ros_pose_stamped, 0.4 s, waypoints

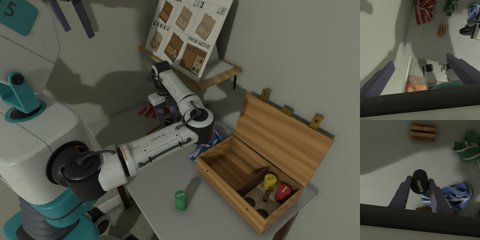R 493 -123 145, 1 1 -100, 94 -34 1, 41. L 404 180 528, 17 0 -99, 0 -100 0, 128. Base. Camera -99 -637 818, 61 46 -64, 57 -82 -5
right_pose: {position: {x: 0.4934, y: -0.1228, z: 0.1453}, orientation: {x: -0.818, y: -0.576, z: -0.005, w: 0.000}}
right_gripper: {position: 0.0405}
left_pose: {position: {x: 0.4037, y: 0.1803, z: 0.5283}, orientation: {x: -0.996, y: 0.000, z: -0.086, w: 0.001}}
left_gripper: {position: 0.1280}
base: {forward: 0.0000, left: 0.0000, turn_left: 0.000}

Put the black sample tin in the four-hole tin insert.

right_pose: {position: {x: 0.4490, y: -0.2626, z: 0.1677}, orientation: {x: -0.818, y: -0.575, z: -0.001, w: 0.000}}
right_gripper: {position: 0.0353}
base: {forward: -0.0002, left: 0.0000, turn_left: 0.000}
